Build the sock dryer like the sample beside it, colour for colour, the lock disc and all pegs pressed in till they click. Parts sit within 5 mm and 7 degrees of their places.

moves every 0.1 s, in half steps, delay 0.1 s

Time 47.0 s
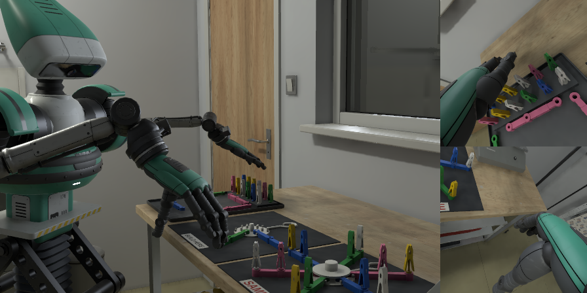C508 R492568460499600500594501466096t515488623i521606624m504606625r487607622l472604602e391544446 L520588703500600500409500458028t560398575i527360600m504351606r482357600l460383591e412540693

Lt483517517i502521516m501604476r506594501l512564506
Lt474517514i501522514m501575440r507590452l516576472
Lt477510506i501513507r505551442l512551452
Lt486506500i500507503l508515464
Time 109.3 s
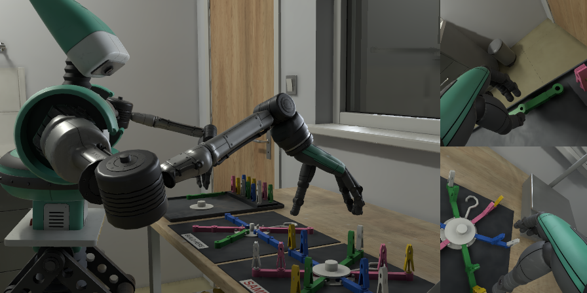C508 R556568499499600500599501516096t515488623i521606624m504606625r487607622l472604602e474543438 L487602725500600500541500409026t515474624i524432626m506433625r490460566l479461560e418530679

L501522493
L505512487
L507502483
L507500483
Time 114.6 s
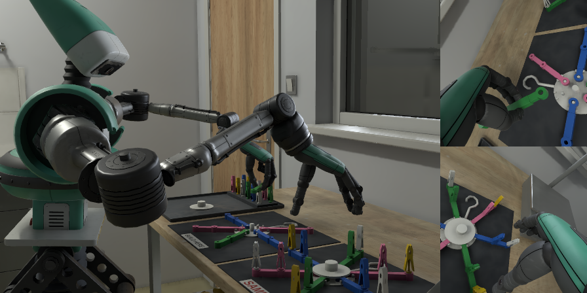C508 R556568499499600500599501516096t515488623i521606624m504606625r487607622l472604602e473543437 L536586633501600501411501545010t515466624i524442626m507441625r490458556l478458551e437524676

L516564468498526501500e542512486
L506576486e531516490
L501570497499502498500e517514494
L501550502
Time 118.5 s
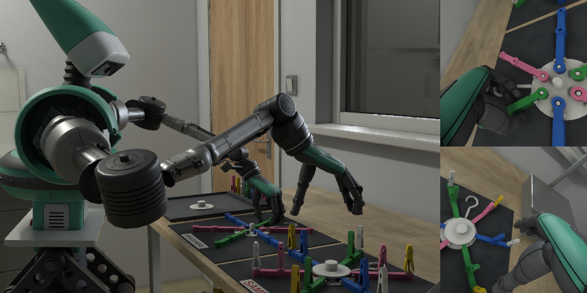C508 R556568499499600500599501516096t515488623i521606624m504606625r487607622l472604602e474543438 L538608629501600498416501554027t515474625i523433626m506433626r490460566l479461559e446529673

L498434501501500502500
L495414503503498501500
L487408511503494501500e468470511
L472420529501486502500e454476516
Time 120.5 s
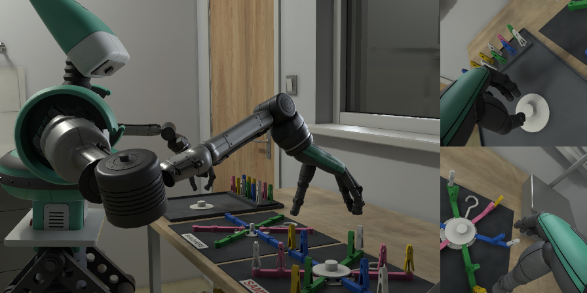C508 R556568499499600500599501516096t515488623i521606624m504606625r487607622l472604602e473543437 L486597687500600500405500469027t515474625i523433626m506433626r490460566l479461560e379541668

L500510500
hold
hold
hold
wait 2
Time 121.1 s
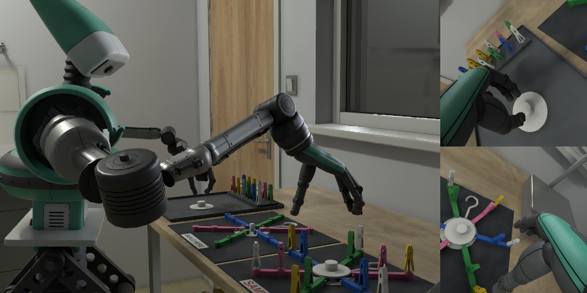C508 R556568499499600500599501516096t515488623i521606624m504606625r487607622l472604602e474543437 L486598687500600500405500469027t515474625i523433626m506433626r490460566l479461560e380540669

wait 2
L500512500t500504500i500495500m500495500
L500528500t500509500i500491500m500491500
L500540500t500508500
L500542500
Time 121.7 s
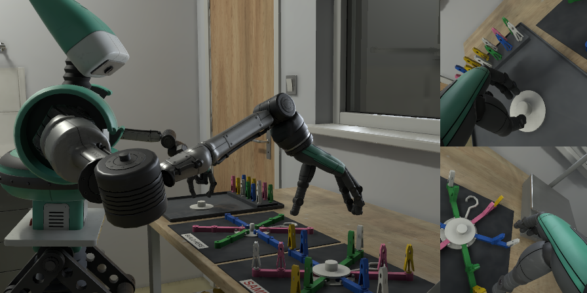C508 R556568499499600500599501516096t515488623i521606624m504606625r487607622l472604602e473543437 L486603687500600500405500469041t515481625i523425626m506425626r490460566l479461560e380540669

L499532503
L499518503502500499500
L500508500
Le496508497
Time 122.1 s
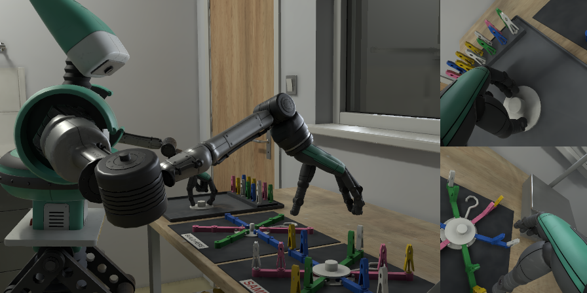C508 R556568499499600500599501516096t515488623i521606624m504606625r487607622l472604602e474543437 L486608687500600500405500469044t515483625i523424626m506424626r490460566l479461560e381540670

hold
hold
Lt500495500i500504500m500504500
Lt500493500i500507500m500506500
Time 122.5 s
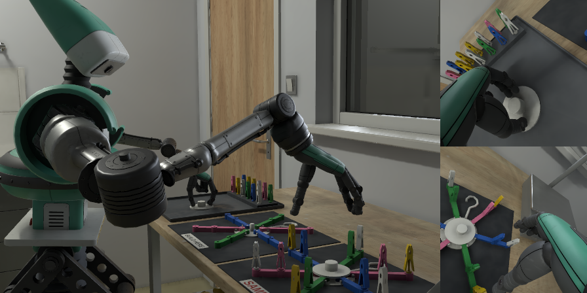C508 R556568499499600500599501516096t515488623i521606624m504606625r487607622l472604602e473543437 L486608687500600500405500469044t515482625i523424626m506424626r490460566l479461560e381541669

Li500507500m500506500
Lt500495500i500507500m500506500
Lt500496500i500507500m500506500
Lt500495500i500507500m500506500
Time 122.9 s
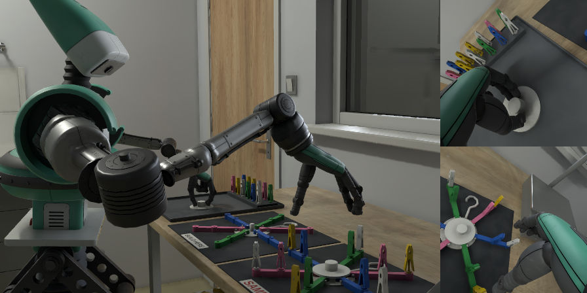C508 R556568499499600500599501516096t515488623i521606624m504606625r487607622l472604602e473543437 L486608687500600500405500469028t515475625i523433626m506432626r490460566l479461560e381541669

Lt500495500i500507500m500506500
Lt500499499i500503499m500501499
Lt501494498i500503498m500502498l500500499
Lt501489497i499504498m500504498r500500497l500500498
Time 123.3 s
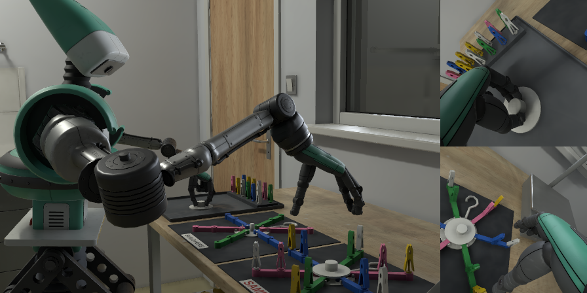C508 R556568499499600500599501516096t515488623i521606624m504606625r487607622l472604602e473543437 L486608687500600500405500469022t515474624i524438626m506436625r490460566l479461559e381541669

Lt501486497i499506498m500505498l500500497
L500494500t501488497r500500497
L500484500r500500497l501499497
L499464498r500500497
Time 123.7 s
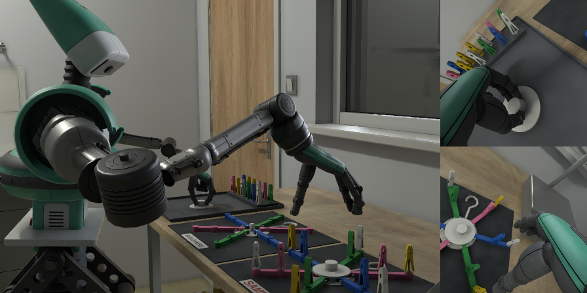C508 R556568499499600500599501516096t515488623i521606624m504606625r487607622l472604602e473543437 L486607687500600500405500469020t515472624i524438625m506436625r490460562l479461556e381541669

L499444498r500500497l501499498
L502424495r500500497l500500498
L507412488498502501500e500502500
L516422468498508501500r500499498l500500498e512502505
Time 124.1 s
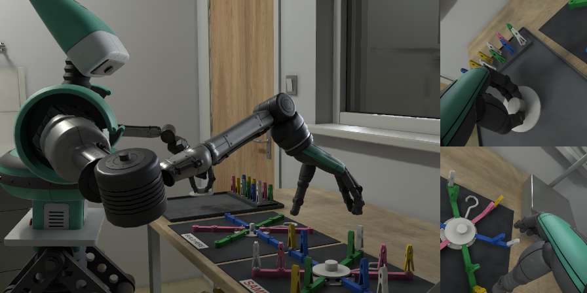C508 R556568499499600500599501516096t515488623i521606624m504606625r487607622l472604602e473543438 L487592686500600500405500469020t515472624i524438625m506436625r491460558l479460553e380540669

L529440446500514500500e524496513
L542466422501522502500e535486521
L551486404500526500500r499499499l500499499e550486525
L556498395500528500500
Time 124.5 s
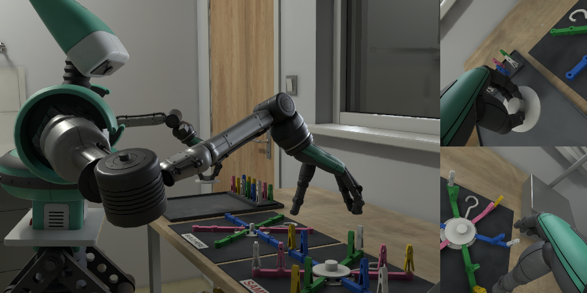C508 R556568499499600500599501516096t515488623i521606624m504606625r487607622l472604602e473543437 L495583670500600500401500484020t515472624i524438625m506436625r490459557l479460552e387538673

L558500392500528500500
L558500392498528501500r500498499l500499499
L557500392497528499500
L557500392499528498500
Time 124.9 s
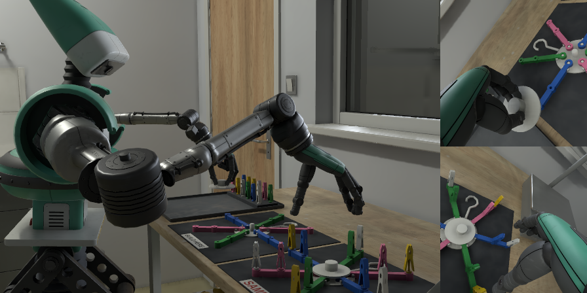C508 R556568499499600500599501516096t515488623i521606624m504606625r487607622l472604602e473543437 L508583646500600500400500505020t515472624i524438625m506436625r490457556l478458551e405532678

L557500392500528500500
L557498392500526500500
L555502398499526498500e606468489
L547518413499524498500e591472485
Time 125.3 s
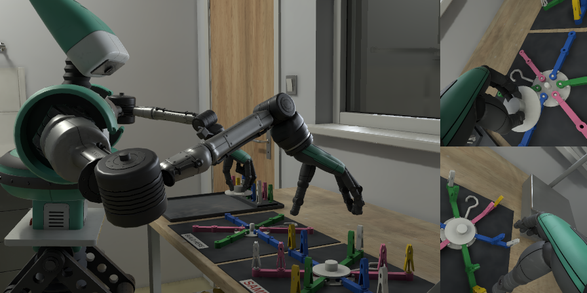C508 R556568499499600500599501516096t515488623i521606624m504606625r487607622l472604602e473542437 L520584623499600500403499526020t515472624i524438625m506436625r490457556l478458550e428525678

L537532433499518498500
L520552459499510498500
L511558481499504498500
L504552494
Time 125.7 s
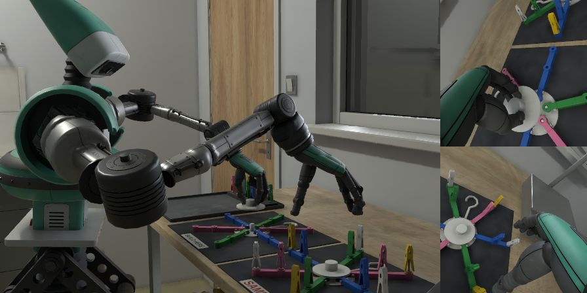C508 R556568499499600500599501516096t515488623i521606624m504606625r487607622l472604602e474543437 L526594612500600500406499534020t515472624i524438625m506436625r490457556l478458550e440524674

L500536500
L499518503
hold
hold
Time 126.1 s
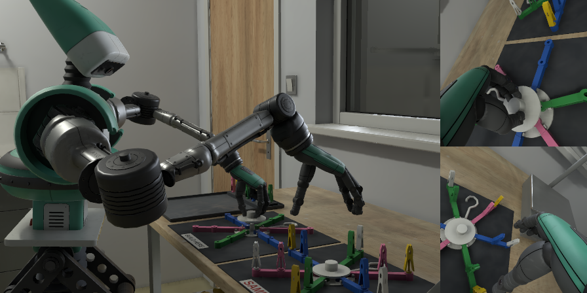C508 R556568499499600500599501516096t515488623i521606624m504606625r487607622l472604602e474543437 L526599612500600500406500534020t515472624i524438625m506436625r490457556l478458550e442526674

hold
L500500500501502497500
L499502498504502494500
L499506498
L500510500
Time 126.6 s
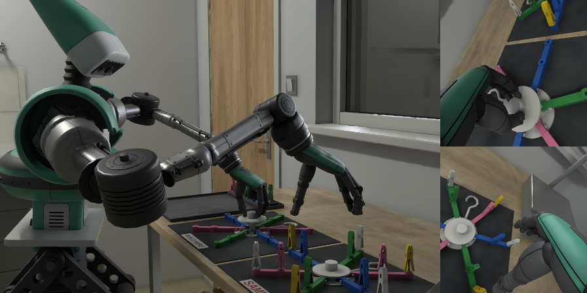C508 R556568499499600500599501516096t515488623i521606624m504606625r487607622l472604602e474543437 L526599612503600502406502535020t515472624i524438625m506436625r490457556l478458550e441526674

L500514500
L500516500
L500516500
L500514500
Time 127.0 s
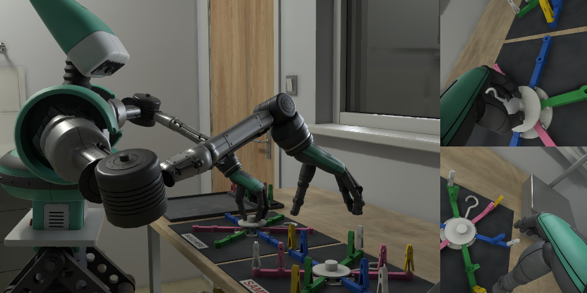C508 R556568499499600500599501516096t515488623i521606624m504606625r487607622l472604602e474543437 L526603612503600502406502535020t515472624i524438625m506436625r490457556l478458550e442527674

L500514500
L500512500
hold
hold
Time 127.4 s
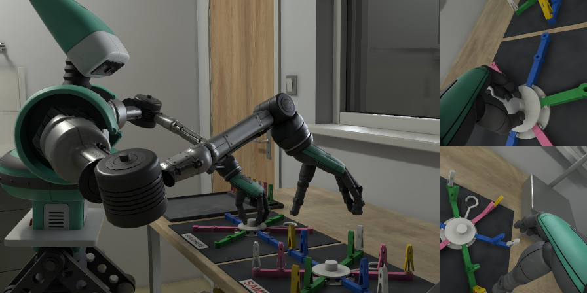C508 R556568499499600500599501516096t515488623i521606624m504606625r487607622l472604602e474543437 L526605612503600502406502535020t515472624i524438625m506436625r490457556l478458550e443528674

L500506500
L498510501
L498518501
L498526501
L498530501
L499532503
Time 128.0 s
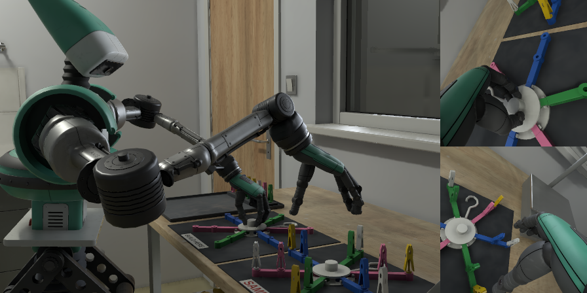C508 R555568499499600500599501516096t515488623i521606624m504606625r487607622l472604602e473543438 L526605612504600502406503535020t514472624i524438625m506436625r490457556l478458550e443529674

L499526503e507502497
L499516503e502498499
L499504503e496498502
L499494503
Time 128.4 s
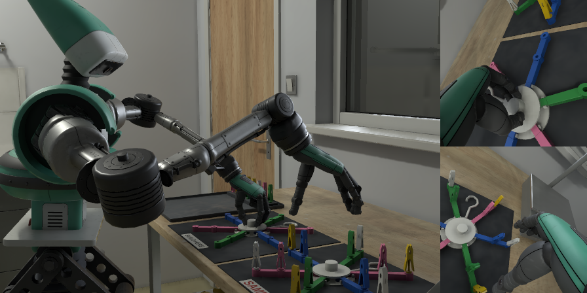C508 R555568499499600500599501516096t515488623i521606624m504606625r487607622l472604602e473543437 L526606612503600502406502535020t515472624i524438625m506436625r490457556l478458550e443528674

L498490501
L498488501
hold
hold
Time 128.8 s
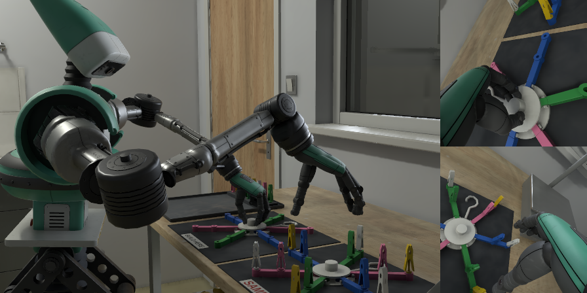C508 R556568499499600500599501516096t515488623i521606624m504606625r487607622l472604602e474543437 L526604612502600502406502535021t515472624i524438625m506436625r490457556l478458550e442527674

hold
hold
L500500500
L500504500
L500506500
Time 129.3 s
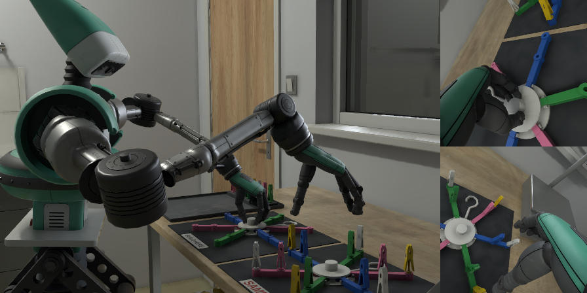C508 R556568499499600500599501516096t515488623i521606624m504606625r487607622l472604602e474543438 L526604613503600502406502535021t515472624i524438625m506436625r490457556l478458550e443527674

L500506500
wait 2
Lt500492499i499505499m500504499
Lt500497500i500502500m500501500
Lt500501500i500499500m500499500
Li500499500m500499500
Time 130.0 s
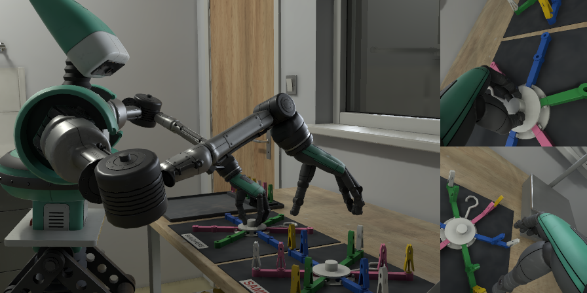C508 R556568499499600500599501516096t515488623i521606624m504606625r487607622l472604602e474543437 L526605613503600502406502535024t515474624i524436626m506434625r490457556l478458550e443528674

L500500500t500502500i500498500m500498500
Lt500502500i500497500m500497500
Lt500506500i500493500m500494500r500501501l500501501
Lt500510500i500489500m500491500r500501502l501503503
Lr500502506l500501504
Lr500501504l500501503
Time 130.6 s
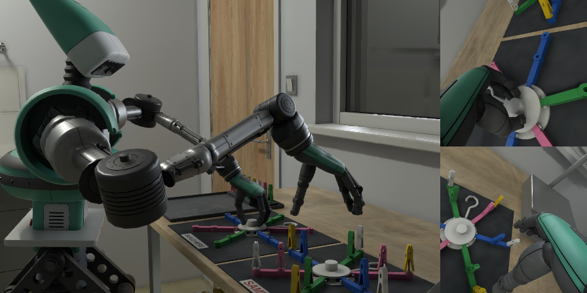C508 R556568499499600500599501516096t515488623i521606624m504606625r487607622l472604602e474543438 L526605613503600502406502535040t515481624i524427626m506426625r490458558l478460552e443528674

Lt500501500l500501505
Lt501499500r500502503l501501504
Lr500502503l501500504
Lr500501503
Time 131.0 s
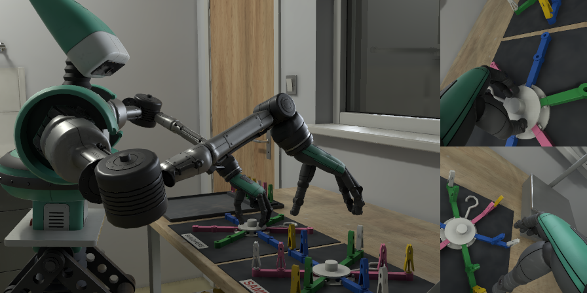C508 R556568499499600500599501516096t515488623i521606624m504606625r487607622l472604602e474543438 L526605613503600502406502535045t515484624i524424626m506424625r490460563l479461558e443528674

L498496501t500499500
L497490499r500499501
L499482498r500499501
L500462500r500499501
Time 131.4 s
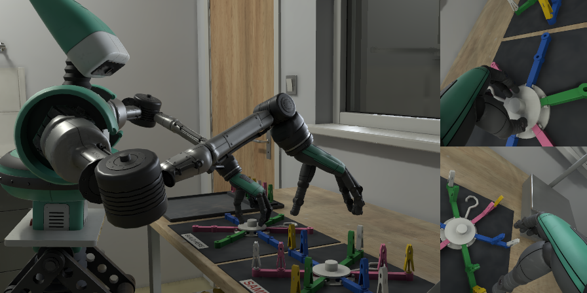C508 R556568499499600500599501516096t515488623i521606624m504606625r487607622l472604602e474543438 L526604612503600502406502535044t515483624i524424626m506424625r490460565l479461559e442527674

L501440502499500503500
L500426500
L500424500497500504500
L500440500e494480501
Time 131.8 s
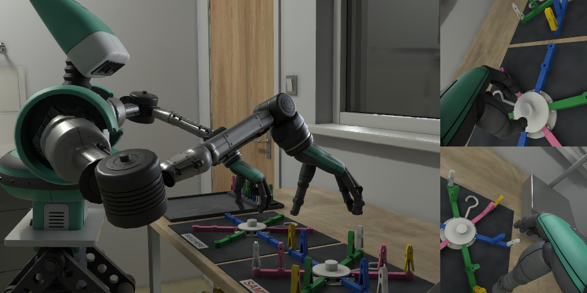C508 R556568499499600500599501516096t515488623i521606624m504606625r487607622l472604602e474543438 L526591612502600501406501535044t515483624i524424626m506424625r490460566l479461559e439524675

L500460500499500503500e498480501
L500480500
L500494500
hold
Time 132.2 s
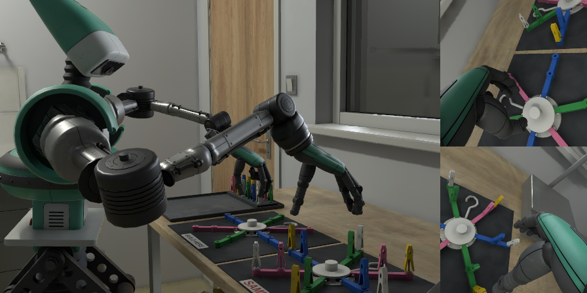C508 R556568499499600500599501516096t515488623i521606624m504606625r487607622l472604602e473543437 L526583612500600500406500535044t515483624i524424626m506424625r490460566l479461559e439521675

hold
Lt500501500i499498500
Lt500507501i498491501m499510495
Lt500517501i495480501m499523480
Lt500524499i494476498m500529462
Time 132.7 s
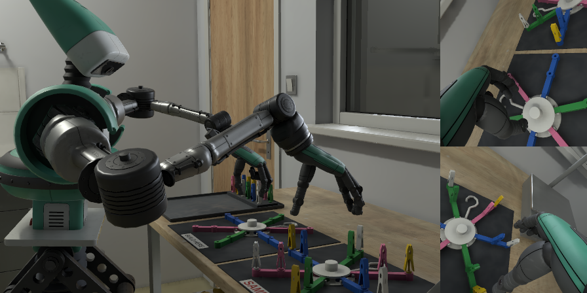C508 R556568499499600500599501516096t515488623i521606624m504606625r487607622l472604602e473543437 L526583612500600500406500535048t515487625i523418627m506431622r490460566l479461559e439521675

Lt500522498i493481497m501520458
Li496490497
Lm500501489
Lm500500496
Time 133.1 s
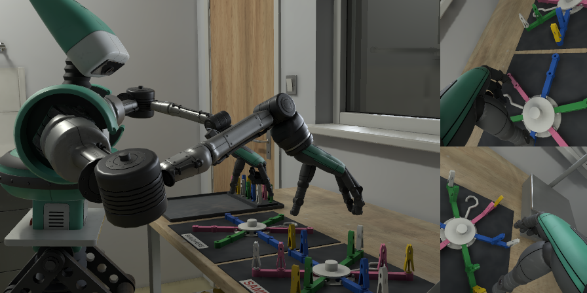C508 R556568499499600500599501516096t515488623i521606624m504606625r487607622l472604602e473543437 L526583612500600500406500535072t515512623i515394624m506456576r490460566l479461559e439521675

hold
hold
L501498515500496500500t500495502i500506502
L501498535500490500500t500489502i500512502
L503500561500484500500t500485501i500516501
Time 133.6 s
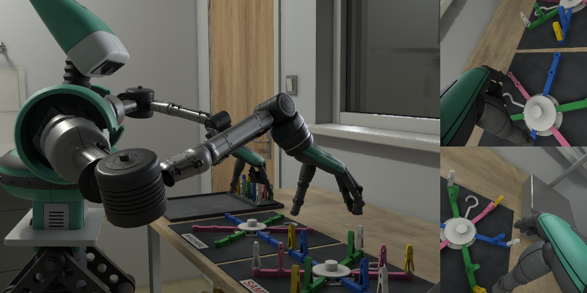C508 R556568499499600500599501516096t515488623i521606624m504606625r487607622l472604602e473543437 L526583615500600500406500533068t515510624i515398625m506456574r490460566l479461559e438521675

L504500582500478500500t500489500i500512500
L505500602500472500500i499510500
L506498613500470500500i499512500
L508498616500468500500t500498498i500511500
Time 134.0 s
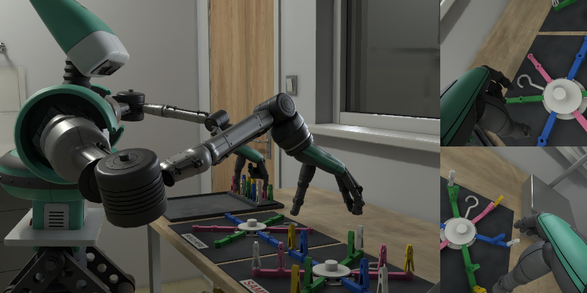C508 R556568499499600500599501516096t515488623i521606624m504606625r487607622l472604602e473543437 L527583637500600500401500513044t515496625i515417626m506456574r490460566l479461559e428525678

L508500616500468500500t500492500i500511500
L508500616502468499500t500488500i500512500
L508498616502468499500t500489500i500506500
L506498617500468500500t500490500i500505500
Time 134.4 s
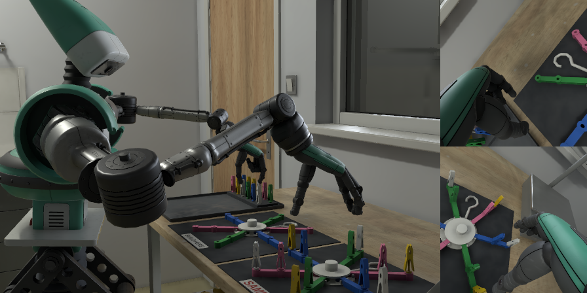C508 R556568499499600500599501516096t515488623i521606624m504606625r487607622l472604602e473543437 L529583662500600500401500488027t515485625i515431626m506456574r490460566l479461559e422527679

L505500615500468500500t500490500
Re500502500 L507500610502470499500t500501500i500503500e504492500
L507500601503472501500t500496499i501507498m500500499r500500499l500500499
L505496580502478499500t500497500i500501500m500500501r500500501l500501500
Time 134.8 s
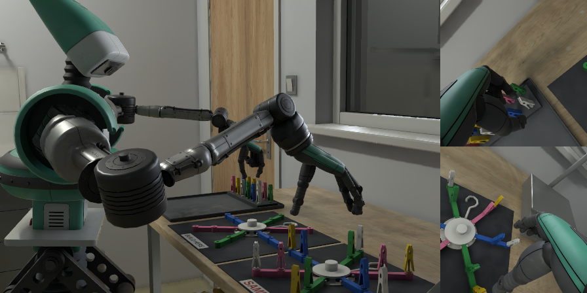C508 R556568499499600500599501516096t515488623i521606624m504606625r487607622l472604602e473543438 L530583687500600500406500466019t515480624i515435625m506456574r490460565l479461559e423526679

L502500555500484500500t500495500m500500501r500500501
L502498528t500499500l500500501
L500498509502496499500t500497500i500499500
L500500500
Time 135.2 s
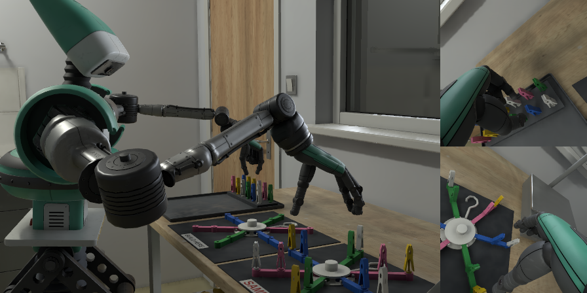C508 R556568499499600500599501516096t515488623i521606624m504606625r487607622l472604602e473543438 L531583694500600500409500459015t515475624i515434626m506457575r490460566l479461560e424526678

hold
L500506500
L500510500
L500510500
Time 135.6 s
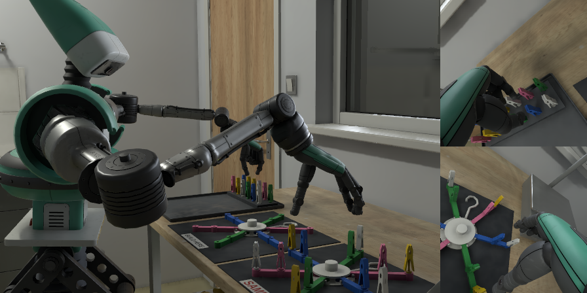C508 R556568499499600500599501516096t515488623i521606624m504606625r487607622l472604602e474543438 L531585694500600500409500459013t515473624i515433626m506456575r490460566l478461560e424526678

L500510500
hold
hold
hold
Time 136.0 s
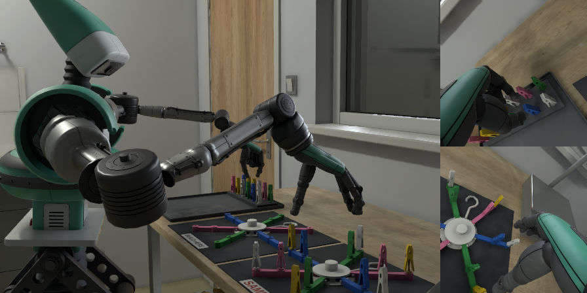C508 R556568499499600500599501516096t515488623i521606624m504606625r487607622l472604602e474543438 L531586694500600500409500459013t515473624i515433626m506456575r490460566l478461560e424526678

L501512497
L503526496500498500500
L502538499500496500500
L502542499500496500500
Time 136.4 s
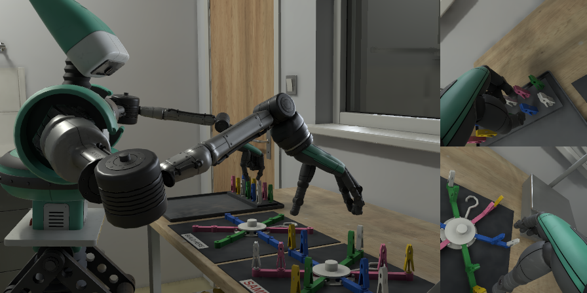C508 R556568499499600500599501516096t515488623i521606624m504606625r487607622l472604602e474543438 L531591694500600500409500458013t515473624i515433626m506456575r490460566l478461560e425527678

L500534500
L500520500
hold
hold
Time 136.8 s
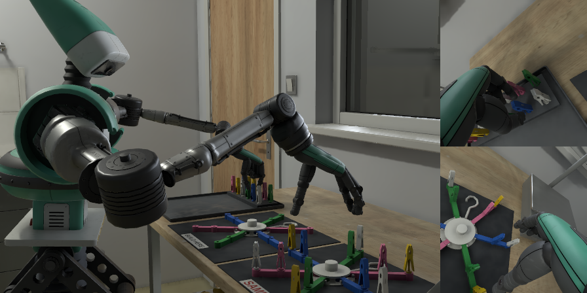C508 R556568499499600500599501516096t515488623i521606624m504606625r487607622l472604602e474543438 L531596694500600500410500457013t515473624i515433626m506456575r490460566l478461560e427528678

hold
Lt500495500i500506500
hold
Lt500495500i501506500
Lt500496500i501506500
